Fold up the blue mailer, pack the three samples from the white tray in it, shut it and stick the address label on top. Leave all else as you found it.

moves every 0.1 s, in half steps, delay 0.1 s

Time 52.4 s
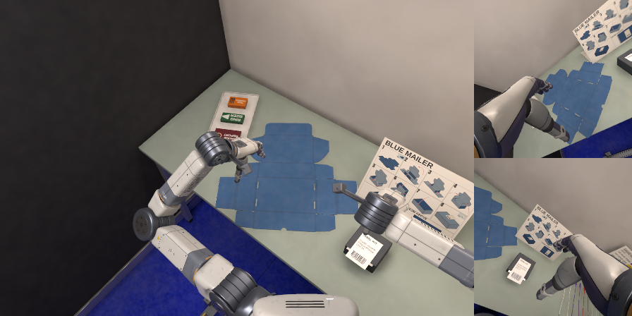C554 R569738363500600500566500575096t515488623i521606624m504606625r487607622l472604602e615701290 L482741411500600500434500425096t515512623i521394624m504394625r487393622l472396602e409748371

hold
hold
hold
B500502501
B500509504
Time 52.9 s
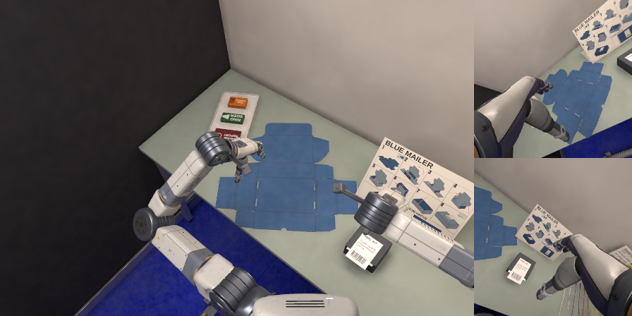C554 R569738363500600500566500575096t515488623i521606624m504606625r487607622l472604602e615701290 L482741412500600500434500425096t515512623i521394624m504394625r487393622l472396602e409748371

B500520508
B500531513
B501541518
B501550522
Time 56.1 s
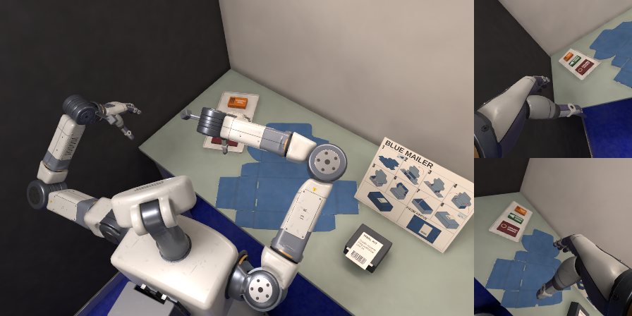C554 R470738439500600500543500590096t515488623i521606624m504606625r487607622l472604602e534701382 L374741462500600500457500410071t578453608i524368609m504365618r485375614l469393600e314748403

Lt478460476m500490491r498490492l493489489
Lt489487492i500501500m501494494r499495495l497495494
Lt495503504i495517515m500512509r500502501
Lt494517511i491548527m499557521r501532516l501515510
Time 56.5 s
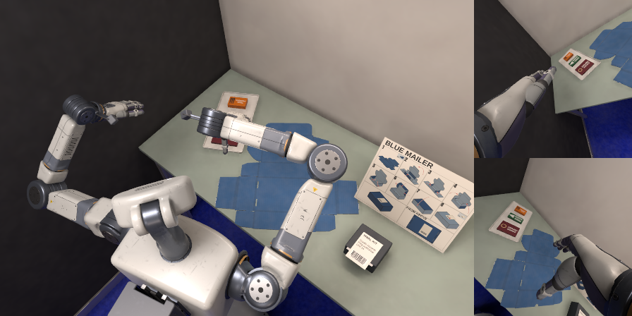C554 R470738439500600500543500590096t515488623i521606624m504606625r487607622l472604602e534701382 L374741462500600500457500410029t561399575i526360601m504350605r483360603l461380589e314748403

Lt484530512i491576523m500595496r504581507l508554514
Lt470539504i496572508m502585462r507591467l515577488
Lt466541492i501543498m504545450r506560448l514560459
Lt471541491i501514498r503518459l512525462
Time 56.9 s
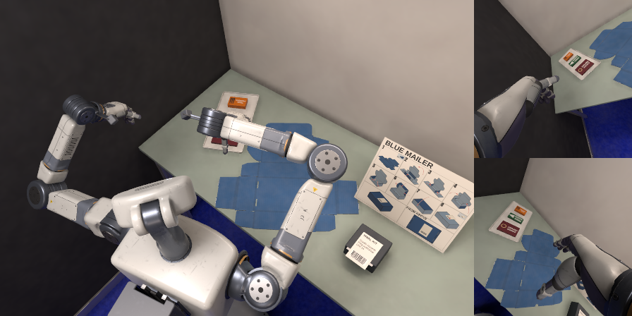C554 R470738439500600500543500590096t515488623i521606624m504606625r487607622l472604602e534701382 L374741462500600500457500410000t553413590i515432629m504445605r487442607l466437601e314748403

Lt473540491i500505499l504503482
Lt474540491i499505499l500500495
Rt502501500i500502499 Lt475540490i499506498l500499496
Rt527518502i501506497m500506499r500502499 Lt485545484i498505499
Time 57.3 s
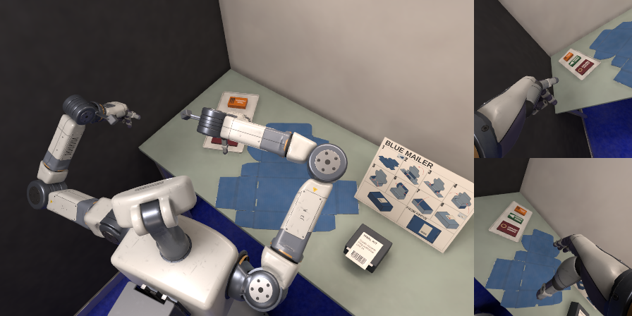C554 R470738439500600500543500590096t515488623i521606624m504606625r487607622l472604602e534701382 L374741462500600500457500410000t540410597i515442627m506457575r490460566l478462563e314748403

Rt554548492i503523487m500519496r499511496l498503498 Lt490531495i499505499
Rt556575473i505533479m500533488r497525488l495507495 Lt496509499
Rt524587456i505532475m500533484r496528484l491514489 Lt498504499i499505498
Rt488571459i503520481m501522486l491516486 Lt498502498
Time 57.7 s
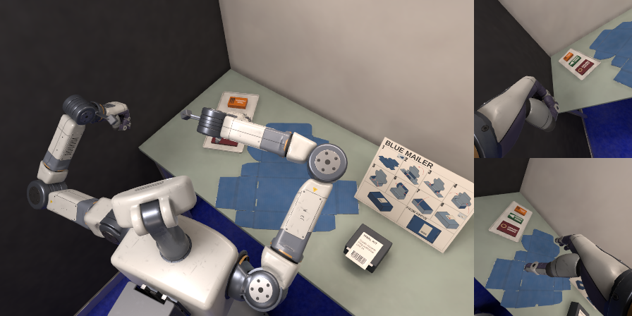C554 R470738439500600500543500590070t578547608i525631610m504634618r485626614l469607600e534701382 L374741462500600500457500410000t526454581i517450625m506457575r490460566l478461560e314748403

Ri501508492m501510491r498510492l493511489 Lt498502499
Rt488512493i499500500m500505495r499506495l497505494 Li498498500
Rt495497504i495483514m499487509r500498501
Rt494482512i491452528m499444520r501462518l501485510 Li498498500
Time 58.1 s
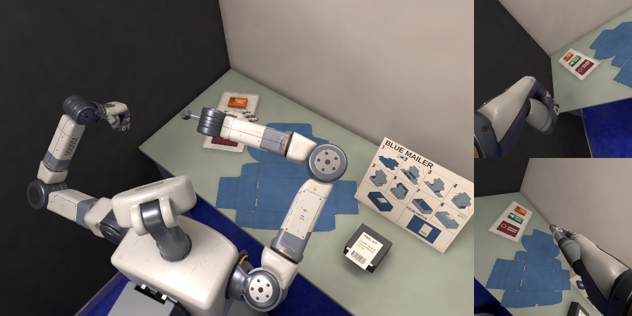C554 R470738439500600500543500590029t561601575i526640601m504650606r483642602l461620589e534701382 L374741462500600500457500410000t524457580i517454624m506457575r490460566l478461560e314748403

Rt485469512i493424523m501405495r505416506l508446514
Rt473459504i497429510m502416460r506412469l515423488 Lt499499499
Rt470461494i499459499m502455454r505444446l514441460
Rt480474494i500480496m501489475l512475462
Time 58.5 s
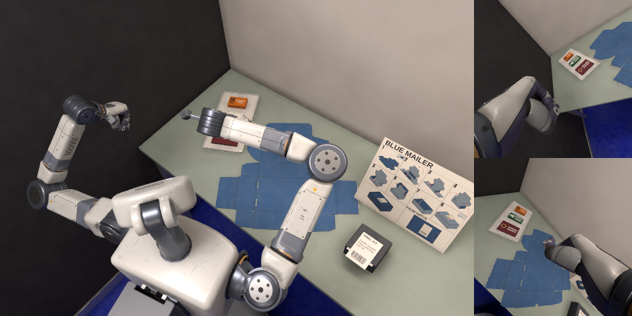C554 R470738439500600500543500590000t544572588i517568629m505555604r488558607l466563601e534701382 L374741462500600500457500410000t524457580i518454624m506457575r490460566l478461560e314748403

Rt489487495m501498493 Lt501500499
Rt496496499i500495499m500500495l500499494
Rt497498499i500498499l500500496
R497504499498500504500m500500497l500501497
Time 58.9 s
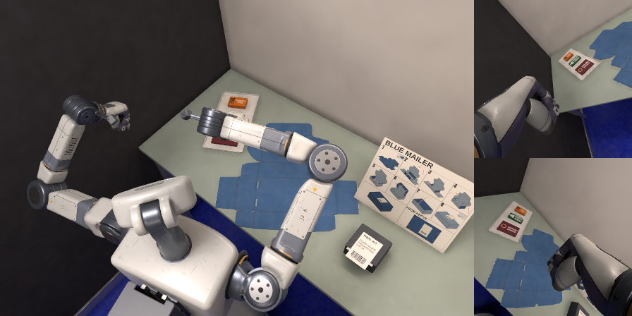C554 R470738439500600500543500590000t523545581i517549625m506544577r490540567l478538563e534701382 L374741462500600500457500410000t524457580i518454624m506457575r490460566l478461560e314748403

R493510497495500510500
R488516493491502520500e513514498
R483522489488504529500e518516495
R477526484485506539500i500502501e524524494
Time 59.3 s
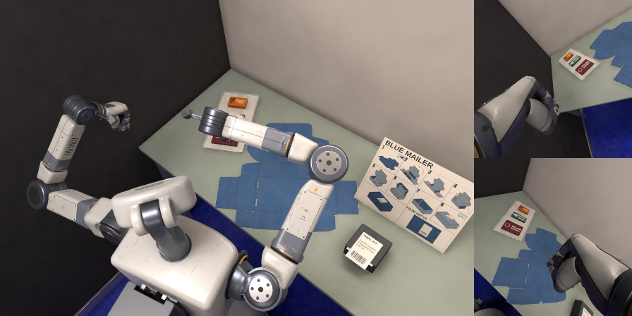C554 R468740438491599496544508590000t521544581i518546624m506544574r490540566l478539560e536703382 L374741462500600500457500410000t524457580i518454624m506457575r490460566l478461560e314748403

R471528481481508548500e531532492
R465524475475510557500e535540492
R460518471469514566500e540548488
R457508471464520573500e544554483
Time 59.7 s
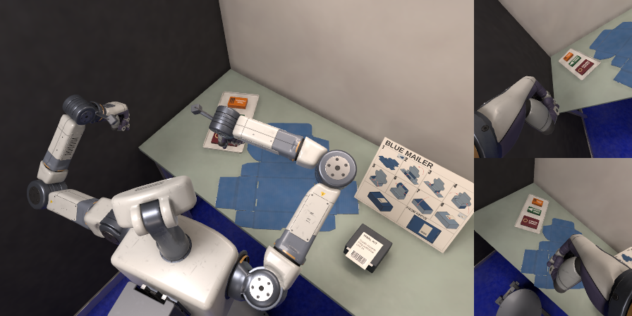C554 R460745433457589484542535584000t521544581i518548625m506544574r490540566l478539560e543711380 L374741462500600500457500410000t524457580i518454624m506457575r490460566l478461560e314748403

R458494472460526581500e546562479
R463476476452532588500e549564473
R475458483446538593500e550570467
R490444495439542597500e549570461
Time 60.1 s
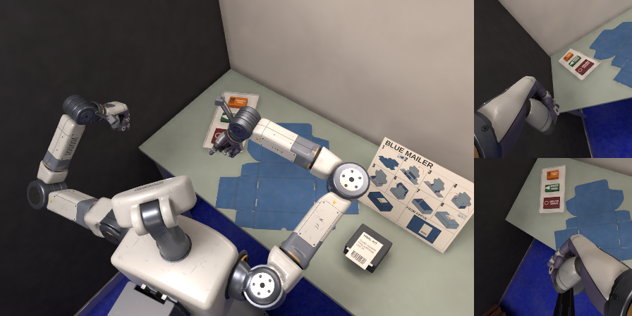C554 R450741428414545477524576561000t521544581i518548625m506544574r490540566l478539560e552723375 L374741462500600500457500410000t524457580i518454624m506457575r490460566l478461560e314748403

R509432511432548601500e549574454
R536426529423552602500e547574448
R565428548419554603500e542574444
R597442565411556605500e541574435
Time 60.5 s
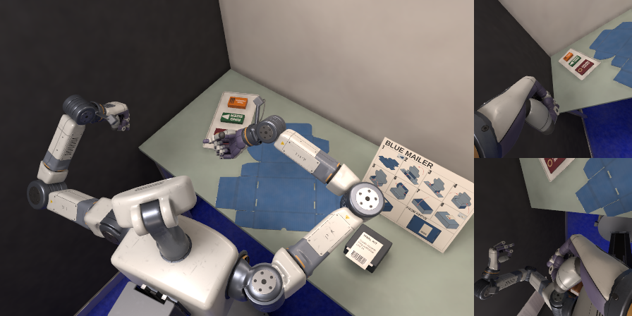C554 R453725432404474505475595517000t521544581i518548625m506544574r490540566l478539560e561737365 L374741462500600500457500410000t524457580i518454624m506457575r490460566l478461560e314748403

R627464577408558605500e536570431
R653492582406558604500e534568423
R674524580403558604500e529566419
R687562572401556605500e525558417
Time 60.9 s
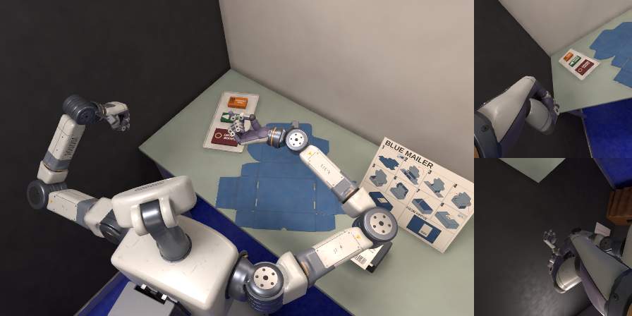C554 R480718450452442566418556488000t521544581i518548625m506544574r490540566l478539560e568749351 L374741462500600500457500410000t524457580i518454624m506457575r490460566l478461560e314748403

R694596556403556604500e521550415
R689628534406558602500e517542415
R677650509408556598500e514532415
R657666481411554591500e509528418
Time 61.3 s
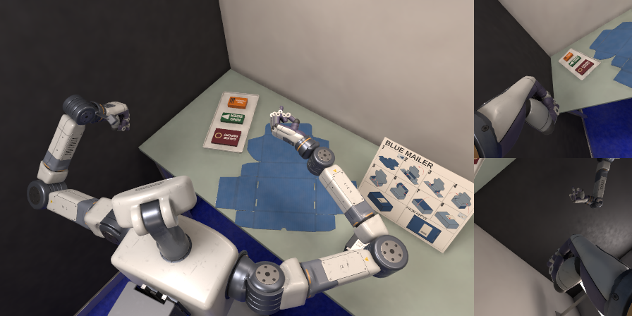C554 R520739461513488598402486511000t521544581i518548625m506544574r490540566l478539560e572757334 L374741462500600500457500410000t524457580i518454624m506457575r490460566l478461560e314748403

R641668456416556588500e506520422
R617670434419552581500e504512426
R597660418425552575500e504504428
R574644409432548568500e502498437
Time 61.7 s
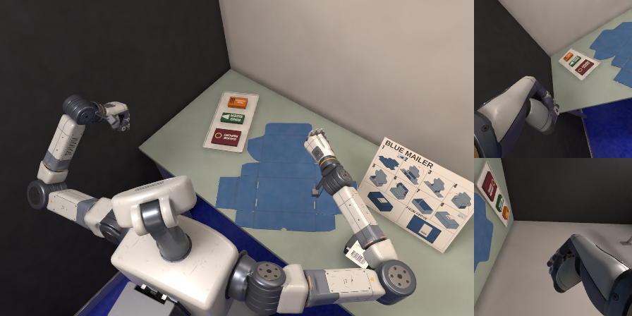C554 R545771452532549581429456555000t521544581i518548625m506544574r490540566l478539560e573759323 L374741462500600500457500410000t524457580i518454624m506457575r490460566l478461560e314748403

R557626401439546561500e501494440
R542604403446542552500e501490447
R531584408453536545500e499490455
R522566416460532538500
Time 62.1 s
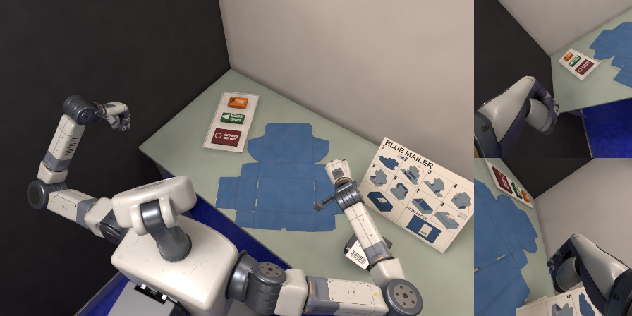C554 R557799432521588542471465589000t521544581i518548625m506544574r490540566l478539560e573758310 L374741462500600500457500410000t524457580i518454624m506457575r490460566l478461560e314748403

R516554425466528532500
R510538441473522525500
R506528458479516519500
R503518472486510511500
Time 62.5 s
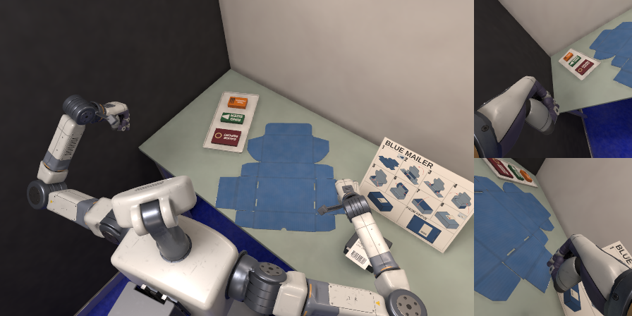C554 R560811415504599515497485599000t521544581i518548625m506544574r490540566l478539560e573755303 L374741462500600500457500410000t524457580i518454624m506457575r490460566l478461560e314748403

hold
R501502494498502501500
hold
R500500500500500500500
hold
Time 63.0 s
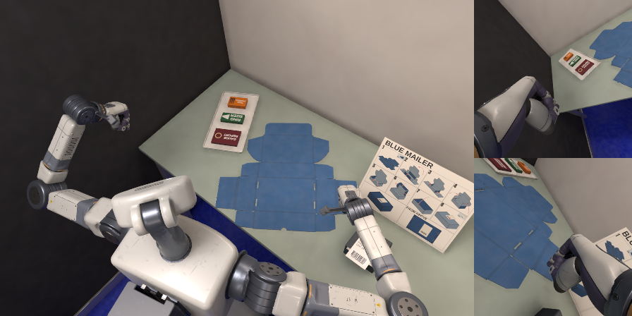C554 R560813412500599510501490599000t521544581i518548625m506544574r490540566l478539560e573755302 L374741462500600500457500410000t524457580i518454624m506457575r490460566l478461560e314748403

hold
L501502502
L501506504
L503512508499498498500
L504520514498496497500e505514504
L508528519497496495500e506520506
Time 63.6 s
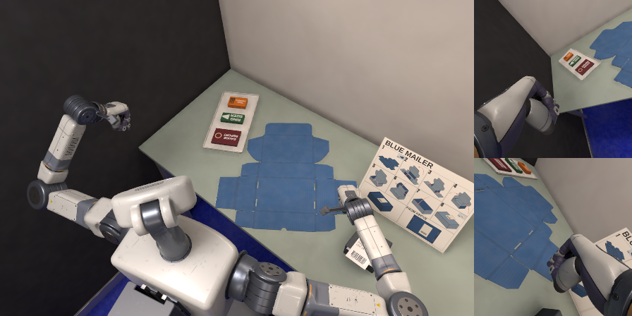C554 R560813412500599511501489599000t521544581i518548625m506544574r490540566l478539560e573755302 L374743463501600500457500410000t524457580i518454624m506457575r490460566l478461560e315749403

L510534522498496494500e508522505
L514542525497496495500e508524505
L519548529497496495500e510528508
L525554531497496492500e514532510
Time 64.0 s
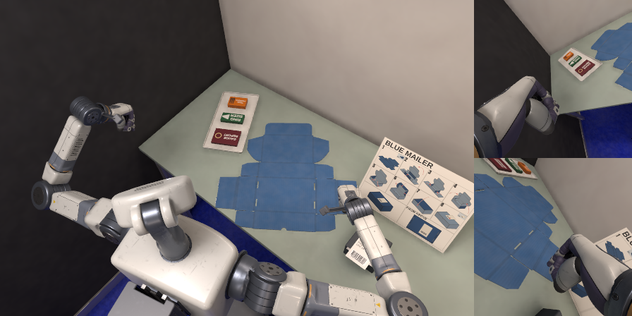C554 R560813412500599511501489599000t521544581i518548625m506544574r490540566l478539560e573755302 L376750468504600497460499408000t524457580i518454624m506457575r490460566l478461560e316753404

L532560531497498492500e517536511
L539564534497498492500e519536514
L547570532497500492500e524538518
L556574531498500494500e527540520
